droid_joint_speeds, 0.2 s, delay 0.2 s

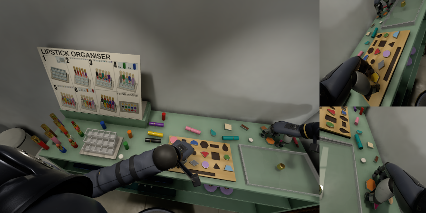R joints 68 35 -92 36 132 -57 -85, 646 -307 15, 0 0 -100, 39 92 0, 32, tips 15 14 124, 15 79 125, 6 44 75, -10 40 66, -21 39 60. L joints 4 19 -46 126 -2 -82 32, 375 39 30, -1 0 -100, -95 33 0, 23, tips 15 -20 124, 15 -73 126, 6 -44 74, -10 -40 66, -22 -39 59. Torso joints 753. Base. Camera 121 32 642, 60 27 -75, 41 -91 0

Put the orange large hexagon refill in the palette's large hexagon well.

[0.00, 0.00, 0.00, -0.01, 0.00, 0.00, 0.00, 0.75, 0.000, 0.005, 0.000, 0.000, -0.005, 0.000, 0.000, 0.000, 0.000, 0.000, 0.000, 0.000, 0.000, 0.000, 0.000, 0.00, 0.00, 0.00, 0.00, 0.00, 0.00, 0.00, 0.75, 0.000, 0.000, 0.000, 0.000, 0.000, 0.000, 0.000, 0.000, 0.000, 0.000, 0.000, 0.000, 0.000, 0.000, 0.000, 0.000, 0.000, 0.000, 0.00]
